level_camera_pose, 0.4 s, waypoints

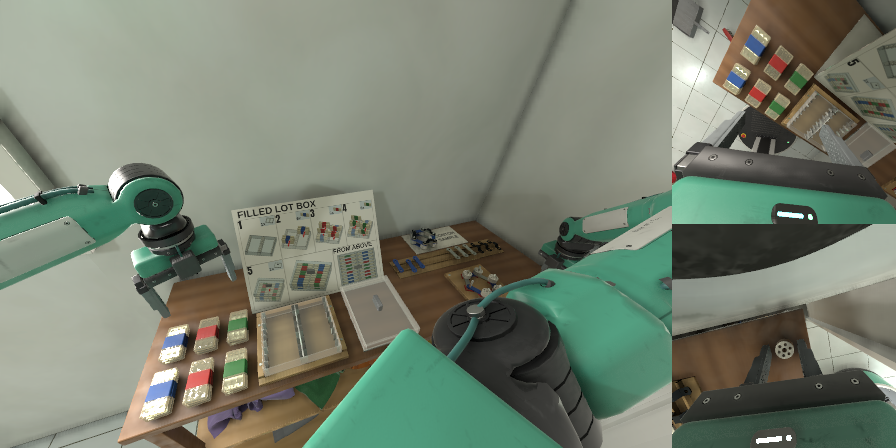R 705 571 495, 17 98 5, 23 0 -97, 39. L -261 353 277, 0 100 0, 73 0 69, 110. Base. Camera 588, 0 58 82, 100 0 0
R676643374517598505523500403039 L435588319500600500573500569110 B500500500

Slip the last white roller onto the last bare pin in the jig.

R676643374517599504523500403000
